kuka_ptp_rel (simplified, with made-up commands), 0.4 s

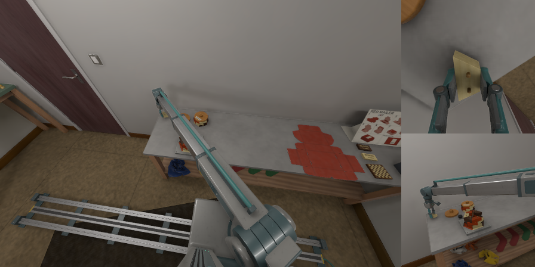R joints -38 82 280 280 0 -82 -13, 843 624 36, 0 0 -100, -78 63 0, 32. Torso joints 552. Base. Camera 29 180 899, 60 8 -80, 14 -99 0

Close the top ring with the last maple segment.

PTP_REL {A1 0.96, A2 2.77, A3 -48.9, A4 -48.9, A5 -0.43, A6 -2.93, A7 16.31}
GRIP(0.0)
